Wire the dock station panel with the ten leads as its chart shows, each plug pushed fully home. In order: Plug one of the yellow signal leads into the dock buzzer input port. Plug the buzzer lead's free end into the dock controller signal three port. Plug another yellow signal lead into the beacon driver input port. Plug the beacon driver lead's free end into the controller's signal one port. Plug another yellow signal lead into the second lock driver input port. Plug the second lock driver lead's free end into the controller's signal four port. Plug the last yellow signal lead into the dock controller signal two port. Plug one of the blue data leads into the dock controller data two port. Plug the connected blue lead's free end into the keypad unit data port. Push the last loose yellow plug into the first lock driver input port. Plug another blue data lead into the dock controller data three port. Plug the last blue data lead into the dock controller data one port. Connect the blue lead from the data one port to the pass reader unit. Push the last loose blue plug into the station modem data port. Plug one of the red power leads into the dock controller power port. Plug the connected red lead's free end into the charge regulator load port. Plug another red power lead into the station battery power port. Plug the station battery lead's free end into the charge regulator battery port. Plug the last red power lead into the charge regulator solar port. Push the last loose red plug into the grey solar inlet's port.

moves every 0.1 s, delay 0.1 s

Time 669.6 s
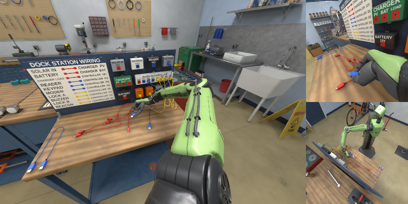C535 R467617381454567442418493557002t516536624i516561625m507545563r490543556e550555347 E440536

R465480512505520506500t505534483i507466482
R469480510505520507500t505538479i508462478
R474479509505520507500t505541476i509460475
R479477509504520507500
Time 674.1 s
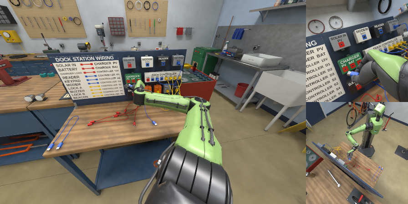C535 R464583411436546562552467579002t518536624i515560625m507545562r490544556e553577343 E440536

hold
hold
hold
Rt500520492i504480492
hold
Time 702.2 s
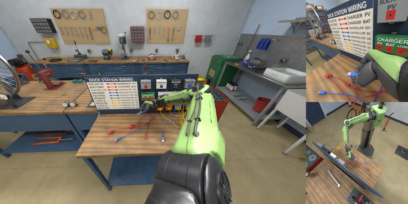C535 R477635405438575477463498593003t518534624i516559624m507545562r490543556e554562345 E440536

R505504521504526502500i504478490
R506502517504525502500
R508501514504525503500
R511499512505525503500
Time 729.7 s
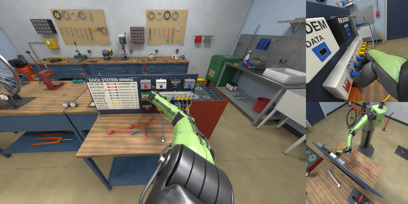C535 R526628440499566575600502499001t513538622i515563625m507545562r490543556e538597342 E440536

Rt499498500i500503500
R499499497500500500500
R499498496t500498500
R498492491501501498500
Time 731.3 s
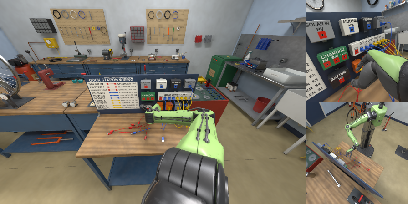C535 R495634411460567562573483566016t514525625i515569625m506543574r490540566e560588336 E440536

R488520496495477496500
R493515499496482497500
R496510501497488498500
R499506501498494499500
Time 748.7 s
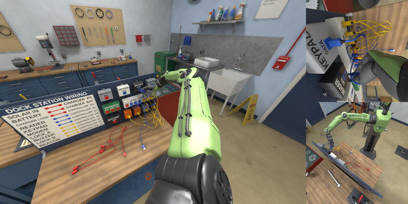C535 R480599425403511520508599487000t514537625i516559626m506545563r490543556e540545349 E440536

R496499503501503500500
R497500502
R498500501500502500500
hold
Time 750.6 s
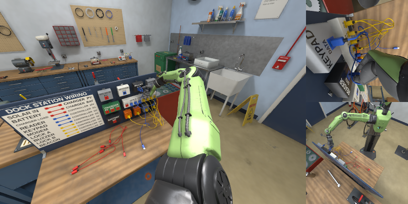C535 R477599428404510527507599488000t513537625i516559626m506545563r490543556e539544349 E440536

R496500503
R495499504500502500500
R495499504500503500500
hold
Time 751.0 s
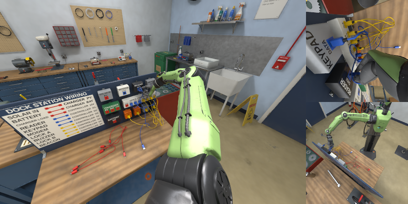C535 R476599429405510530507599488000t512538624i516560626m506545563r490543556e539544350 E440536

R497499502
hold
hold
R496499503501501499500
R495499504
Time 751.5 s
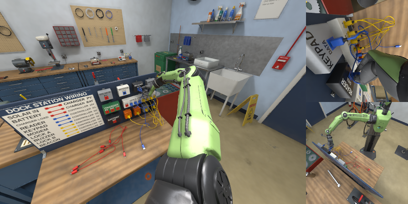C535 R476599429406510532507599488000t512539624i516560626m506545563r490543556e539544350 E440536

R495499505501502500500
R494499505501503500500
R494499506
R493499506501502499500
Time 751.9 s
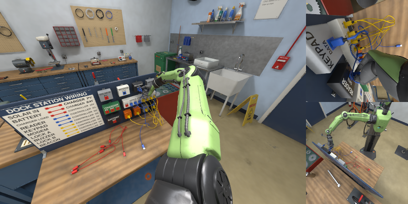C535 R475598430406510534507599488000t511540624i515561627m506545563r490543556e538544350 E440536

hold
hold
R494500506501501500500
hold
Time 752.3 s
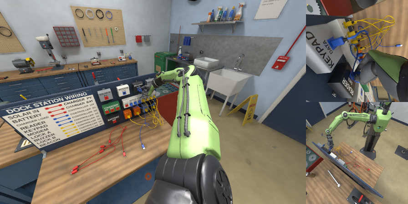C535 R475598431407511535507599488000t511541623i515562627m506545563r490543556e537543351 E440536

hold
R494499506
R494498506
R493497506
R493497506
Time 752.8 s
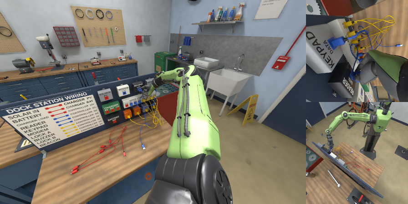C535 R475598431407511535507599488000t511542623i515564627m506545563r490543556e537543351 E440536

Rt509533481i510455475
R494498505
R494498505
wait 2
R494498505499501499500
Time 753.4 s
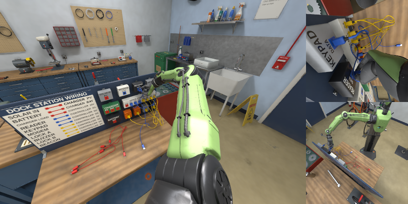C535 R475598431407511535507599488000t511544622i515565627m506545563r490543556e537543350 E440536

R494497505497501498500
R494497505497502497500
R493497505497502498500
R494497504497502498500
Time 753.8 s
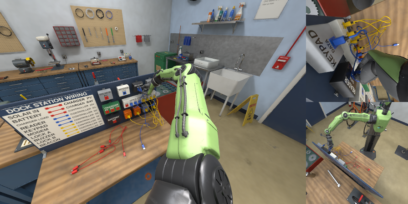C535 R475597431408516535510598482000t511544622i515565627m506545563r490543556e535542350 E440536

R495497503497502498500
hold
R495498503500501499500
hold
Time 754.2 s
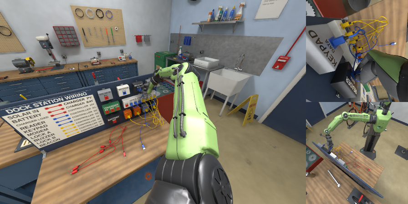C535 R475597431409520536512597478000t511544622i515565627m506545563r490543556e532541351 E440536

hold
hold
R495498504500502500500
R494498505
R494498505500502499500
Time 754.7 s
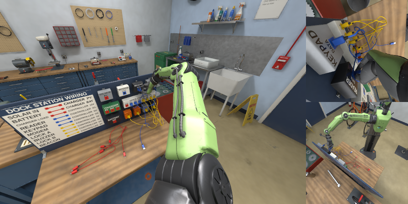C535 R474597431410521537513596477000t511545622i515566627m506545563r490543556e531540351 E440536

hold
hold
hold
R498498502500499501500t509526486i509456479r500500501
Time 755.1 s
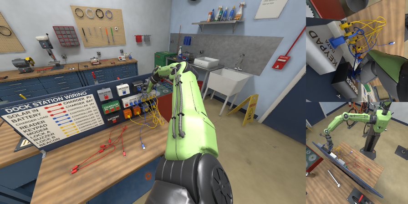C535 R474596432410522538513596476000t510545622i515566627m506545563r490543556e530540351 E440536

R502498499498498501500t507510495i505472490m500498503r500499504
R502498499498498501500t504490501i501493497m500500506r500500506
Rt504484502i500501498m500499507r500498509
R502496500t504483502i499503498
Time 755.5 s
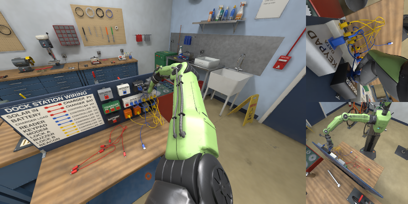C536 R476596430409522535513596474000t513539622i516565626m506544567r490542561e532540350 E440536

R505496499t502485502m500500502
R513497499499498501500t503487502m500500502e505504500
R522498497497496502500t503490501m500500502
R530498489493493503500i500495500m500500502
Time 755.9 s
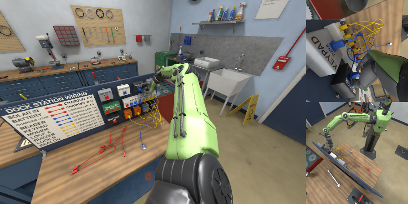C535 R480595430408521533513596473017t515524624i515569625m506543571r490540566e534541350 E440536

R533497479490489503500i500498500m500500502
R530497469489486504500t501499501m500500502
R524497464488485505500t500503500
R517497469490487504500t499506500
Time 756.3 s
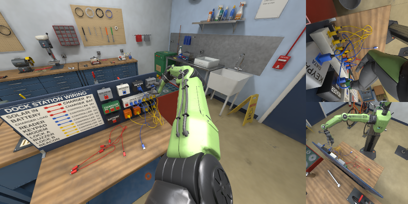C535 R493594420403519514513591462020t517520625i515567625m507543574r490540566e538546350 E440536

R512497478493491503500t498506500
R506498487496495502500
Rt499502500
hold
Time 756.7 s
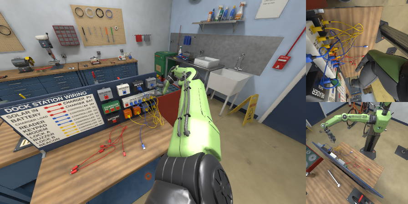C535 R497593412401516501514588455014t515526625i515567625m507543574r490540566e541548349 E440536

hold
R501501499496503498500t500498500i500502501
R502502499490507496500
R503503498485511494500
R504504496481513493500
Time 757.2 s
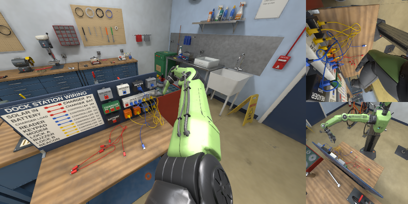C535 R498593411402519505514584448015t515525625i515569626m507543574r490540566e541548349 E440536

R504505495480515492500
R505506495480515492500
R505506494480515492500
R506507494479515491500
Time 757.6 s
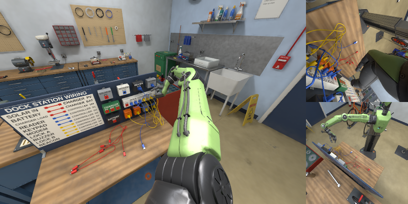C535 R500596410407533517509564423016t515525625i515569626m507543574r490540566e541548349 E440536

R506506493479515491500
R506506492480515491500
R505506492480514491500
R506506491480514491500
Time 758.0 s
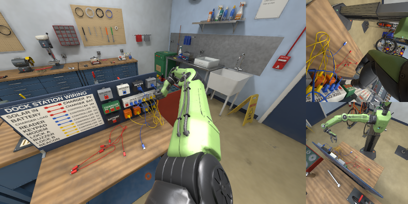C535 R503600408418552524495536407016t515525625i515569626m507543574r490540566e541549349 E440536

R506506490479515491500
R506506490479515491500
R505505490480514491500
R505505489480514490500
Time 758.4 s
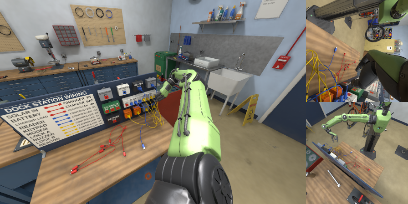C535 R506603404432570522477508403016t515525625i515569626m507543574r490540566e542550349 E440536

R505505488479514490500
R505505488479514490500
R505504488480514491500
R505504488480514491500
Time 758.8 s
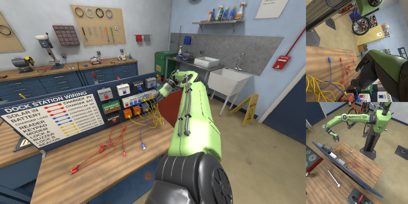C535 R509606399448585511456484412016t515525625i515569626m507543574r490540566e544551349 E440536

R504503487479514490500
R503502487479513490500
R503502487479513490500
R503503487479513490500
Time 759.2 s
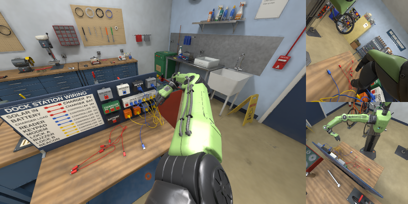C535 R512608393461592492435467431016t515525625i515569626m507543574r490540566e545552348 E440536

R502502487479513490500
R501501487479512490500
R501501487478512490500
R500501487478512490500
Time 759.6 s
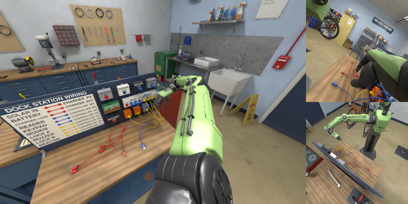C535 R513609386472591469419460457016t515525625i515569626m507543574r490540566e548554348 E440536

R499501488478512490500
R499501489479511490500
R499500491483508492500
R499500494488505495500
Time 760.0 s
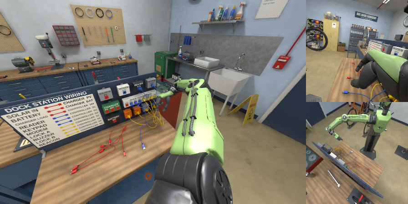C535 R513609380478580445408465486016t515525625i515569626m507543574r490540566e550557347 E440536

R499500497494503497500
R500499499
hold
hold
